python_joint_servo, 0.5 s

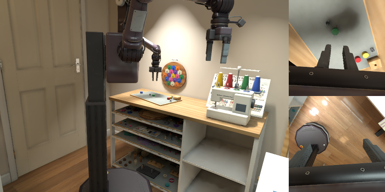R joints -2 143 5 96 -84 53 103, 399 -433 1201, 0 0 -100, 0 -100 0, 110. L joints -21 118 -13 84 -56 30 5, 386 605 932, 0 -1 -100, 100 0 0, 25. Torso joints 716. Base. Camera -24 -1193 1251, 17 95 -25, 99 -16 3
right.servo_j([-0.032, 2.502, 0.090, 1.678, -1.462, 0.928, 1.794])
right.gripper.move(0.110)
left.servo_j([-0.368, 2.058, -0.234, 1.460, -0.971, 0.522, 0.086])
left.gripper.move(0.025)
torso.move(0.716)
base.move(0.000, 0.000, 0.000)

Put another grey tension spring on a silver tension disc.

right.servo_j([-0.033, 2.502, 0.090, 1.677, -1.461, 0.928, 1.794])
left.servo_j([-0.599, 1.896, -0.182, 1.353, -0.822, 0.422, 0.056])
